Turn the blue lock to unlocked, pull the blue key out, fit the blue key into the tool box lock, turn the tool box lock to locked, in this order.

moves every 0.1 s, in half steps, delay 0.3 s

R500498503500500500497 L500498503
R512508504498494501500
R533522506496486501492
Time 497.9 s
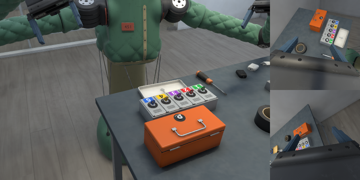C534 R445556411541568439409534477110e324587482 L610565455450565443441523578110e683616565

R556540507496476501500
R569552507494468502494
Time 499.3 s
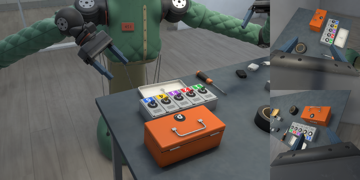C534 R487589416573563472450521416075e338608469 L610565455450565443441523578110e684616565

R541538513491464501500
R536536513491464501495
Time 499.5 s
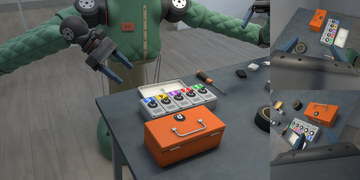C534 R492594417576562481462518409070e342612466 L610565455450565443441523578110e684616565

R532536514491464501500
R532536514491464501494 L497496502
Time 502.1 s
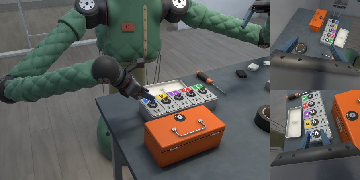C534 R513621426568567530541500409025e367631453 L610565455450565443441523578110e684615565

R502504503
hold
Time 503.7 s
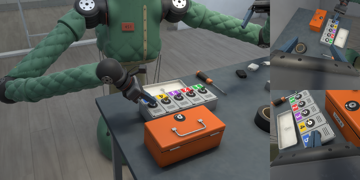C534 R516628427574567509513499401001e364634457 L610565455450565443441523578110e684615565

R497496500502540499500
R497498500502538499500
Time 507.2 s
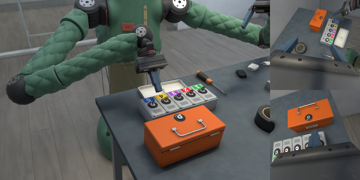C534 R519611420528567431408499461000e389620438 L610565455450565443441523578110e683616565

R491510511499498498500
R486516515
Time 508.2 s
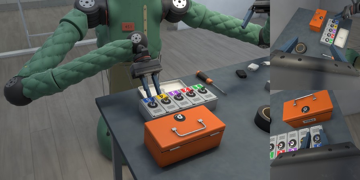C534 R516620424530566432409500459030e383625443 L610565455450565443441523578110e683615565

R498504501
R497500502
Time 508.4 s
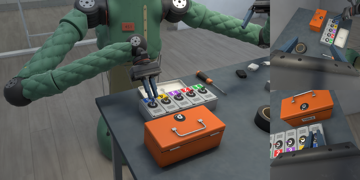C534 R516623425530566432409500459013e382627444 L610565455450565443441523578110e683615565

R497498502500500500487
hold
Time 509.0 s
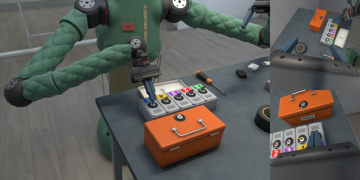C534 R516624425530567432409500460001e382628444 L610565455450565443441523578110e683615565

hold
hold
R500498500
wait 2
R498494501
R498490501
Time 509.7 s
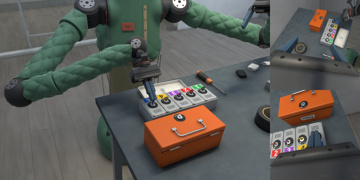C534 R516624425530567432409499460001e382628444 L610565455450565443441523578110e683615565

R498484501499500498500
R498480501
R498474501
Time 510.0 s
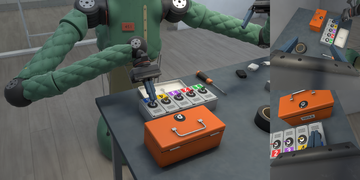C534 R516624425530567432409499460001e382628444 L610565455450565443441523578110e683615565

R498470501
R502460496
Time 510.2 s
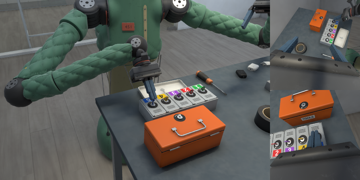C534 R516623425530567432409500460001e382627444 L610565455450565443441523578110e683615565

R510452486e520472481
R523450467
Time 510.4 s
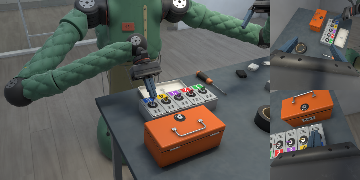C534 R516621425530566432409500460001e383626443 L610565455450565443441523578110e683615565

R535452446
R544466434
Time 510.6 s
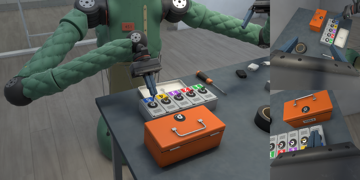C534 R516617425530566431409500460001e384625442 L610565455450565443441523578110e683615565

R549478431
R547494432
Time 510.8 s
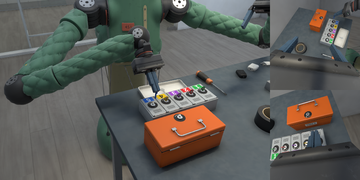C534 R519612421530566432409500460001e387621439 L610565455450565443441523578110e684616565

R546502433
R536510447
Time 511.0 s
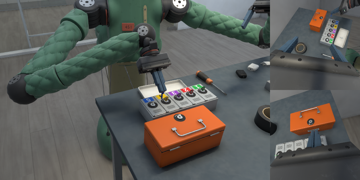C534 R524608414530567432409500460001e392619437 L610565455450565443441523578110e683616565

R527514459
R514514478
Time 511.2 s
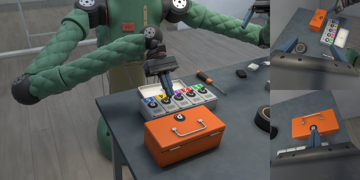C534 R529607406530567432408500460001e397618435 L610565455450565443441523578110e683616565

R504510492
R500504500
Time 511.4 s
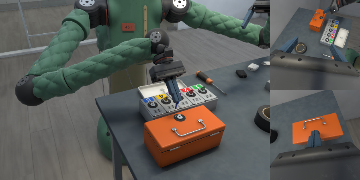C534 R533609400530567432409500460001e400618434 L610565455450565443441523578110e683616565

hold
hold
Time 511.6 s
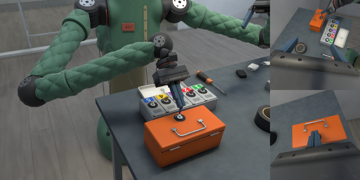C534 R536611397530567432408500460001e402619434 L610565455450565443441523578110e683616565

hold
R497500502
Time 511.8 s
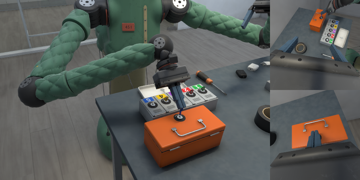C534 R536611396530566432409500460001e402620434 L610565455450565443441523578110e684616565

R497504502
R497508502
R500508503
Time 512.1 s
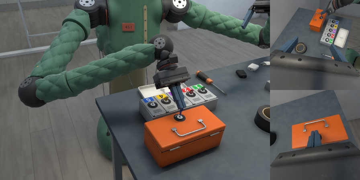C534 R536611396530566432409500460001e402620434 L610565455450565443441523578110e684616565

R500508503e503504500
R498508501e498504501
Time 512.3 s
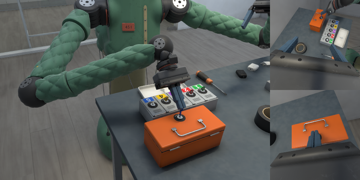C534 R536612397530566431409500460001e402620434 L610565455450565443441523578110e683616565

R497510502
R497510502
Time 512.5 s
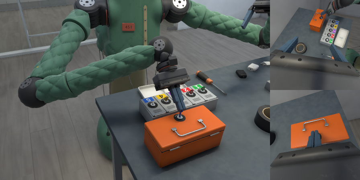C534 R536613397530566431409500460001e402621434 L610565455450565443441523578110e683616565

R498510501
R498508501
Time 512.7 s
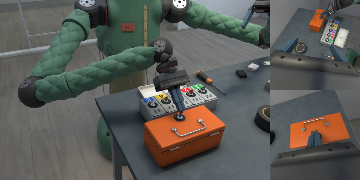C534 R536615397530566431409500460001e401621434 L610565455450565443441523578110e683616565

R498508501
R498510501
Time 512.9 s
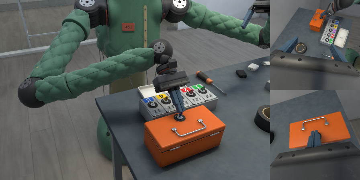C534 R536616397530566431409500460001e401621435 L610565455450565443441523578110e684616565

R498510501
R498508501
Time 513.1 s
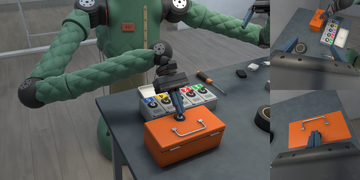C534 R536617397530566431409500460001e401622435 L610565455450565443441523578110e683616565

hold
R498506501
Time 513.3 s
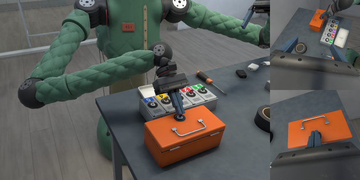C534 R536618397530566431409500460001e400623435 L610565455450565443441523578110e683616565

hold
hold
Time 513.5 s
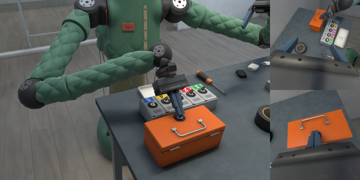C534 R536619397530566431409500460001e400623435 L610565455450565443441523578110e683616565

R498502501503490500500
R500498503503480500500
R500498503500470500500
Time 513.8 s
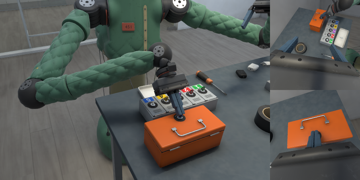C534 R536619397530566431409500460001e400623435 L610565455450565443441523578110e683616565

R500498503500464500500
R500498503501460502500
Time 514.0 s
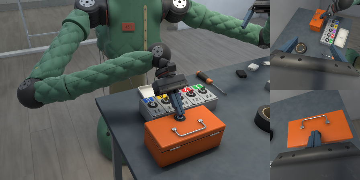C534 R536619397534566433411500455001e399623436 L610565455450565443441523578110e683616565

R500498503501460502500
R500498503498460501500
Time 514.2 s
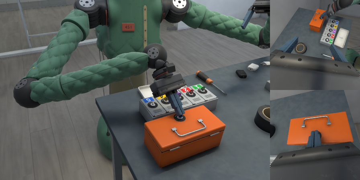C534 R536619397542566437417500445001e395623437 L610565455450565443441523578110e683616565

R500498503498462501500e473488507
R501498504500460500500
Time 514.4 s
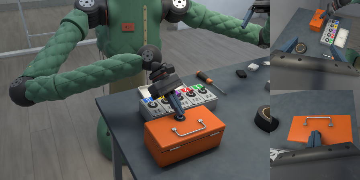C534 R536618397550566445426500433001e391622438 L610565455450565443441523578110e683616565

R501498504500460500500
R501498504500460500500
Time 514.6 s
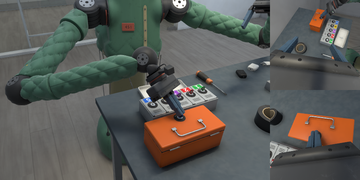C534 R536618397558566452436500423001e387621439 L610565455450565443441523578110e684616565

R501498504500460500500
R501498504498460501500
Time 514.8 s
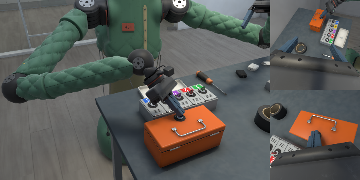C534 R537618397564566462448500414001e384620440 L610565455450565443441523578110e684616565

R499498506498462501500
R499498506499462498500
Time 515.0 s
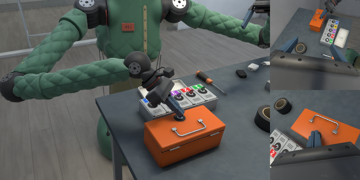C534 R537618397569566471461501408001e382619441 L610565455450565443441523578110e684616565

R499498506499460498500
R499498506500460500500
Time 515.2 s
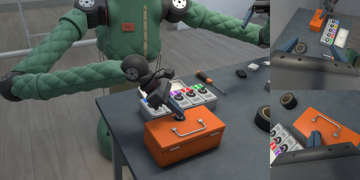C534 R537618398572567482475500403001e381618441 L610565455450565443441523578110e684616565

R501498504500460500500
R499498506500460500500
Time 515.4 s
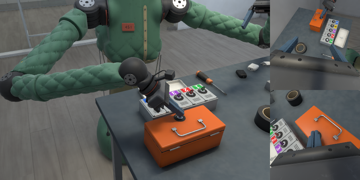C534 R537618398575566492490500401001e381618441 L610565455450565443441523578110e684616565

R499498506500460500500
R499498506500462500500
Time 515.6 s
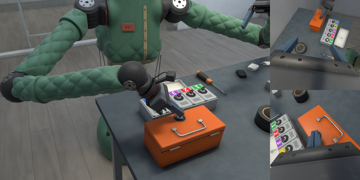C534 R537618398575566503504500400001e383619440 L610565455450565443441523578110e684616565

R498498504499462498500
R498498504499468498500
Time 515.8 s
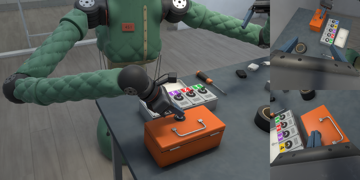C534 R537618398573566515519500402001e385619439 L610565455450565443441523578110e684616565

R498498504498478501500
R498498504498488501500
